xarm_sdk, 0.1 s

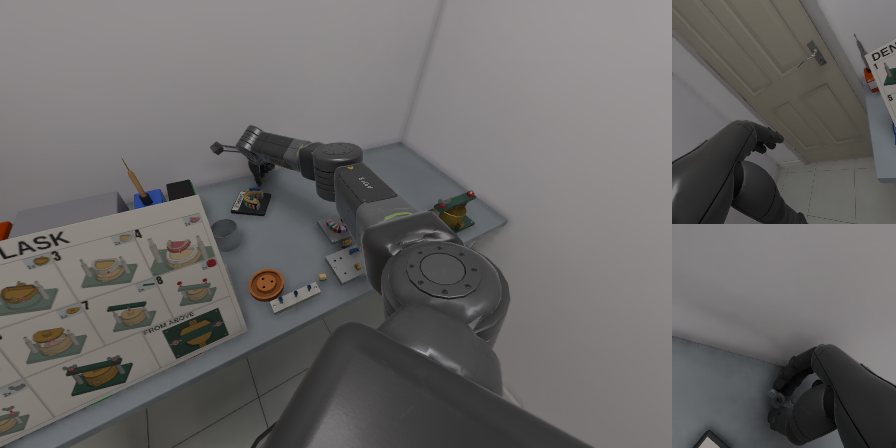R 637 -584 775, 1 -1 -100, 62 -79 2, 23, tips 15 28 124, 24 65 125, 6 66 125, -10 40 66, -21 39 59. L 397 362 1065, 34 0 -94, -94 0 -34, 96, tips 15 12 123, 21 -106 124, 4 -106 125, -13 -107 122, -28 -104 102. Base. Head -60 43. Camera 84 -71 1317, 30 -63 -72, -86 -50 9
right.set_servo_cartesian([636.9, -584.4, 774.7, 178.9, -0.2, 38.1])
right.set_gripper_position(200)
right.move_thumb(15.3, 27.9, 124.0)
right.move_index(23.9, 65.3, 125.5)
right.move_middle(6.4, 65.7, 124.9)
right.move_ring(-10.0, 40.1, 66.1)
right.move_little(-21.5, 39.5, 59.2)
left.set_servo_cartesian([397.5, 362.4, 1064.6, -160.0, 0.0, -89.8])
left.set_gripper_position(850)
left.move_thumb(15.0, 12.0, 123.1)
left.move_index(21.1, -105.6, 124.2)
left.move_middle(4.0, -106.2, 125.3)
left.move_ring(-12.6, -106.9, 121.5)
left.move_little(-28.1, -104.4, 102.2)
base.move(0.0, 0.0, 0.0)
head.move(-59.8, 42.9)

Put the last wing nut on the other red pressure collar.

right.set_servo_cartesian([636.4, -583.7, 772.7, 178.9, 0.0, 38.3])
right.set_gripper_position(141)
right.move_thumb(14.4, 31.1, 124.9)
right.move_index(23.9, 60.3, 125.5)
right.move_middle(6.4, 61.7, 124.9)
right.move_ring(-10.1, 40.2, 66.0)
right.move_little(-21.2, 39.5, 59.2)
left.set_servo_cartesian([397.7, 362.2, 1064.7, -159.9, 0.0, -89.8])
base.move(0.0, 0.1, 0.0)
